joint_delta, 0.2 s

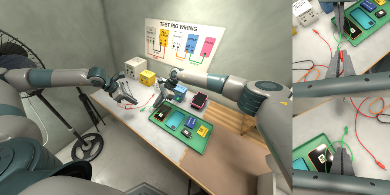R joints 87 1 -102 67 -63 65 -66, 605 167 901, -25 37 -90, 83 55 0, 2. L joints 85 76 -91 135 -105 51 16, 515 270 983, 41 -42 -81, -72 -69 0, 11. Torso joints 717. Base. Head 23 44. Camera 131 35 1446, 66 28 -69, 39 -92 0

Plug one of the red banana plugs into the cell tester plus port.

R493511500490499505480498 L534501525418560536478489 B500500500
